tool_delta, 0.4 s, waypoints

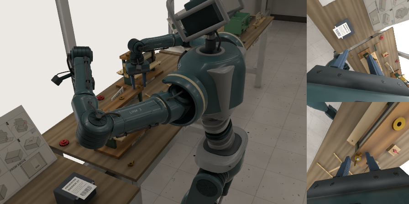R -112 747 1420, 0 100 0, -93 0 -36, 46. L -296 592 989, -21 97 13, -32 -19 93, 58. Base. Camera 986, -3 51 86, 100 5 0

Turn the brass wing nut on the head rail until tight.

R499500500500500398500 B500500500
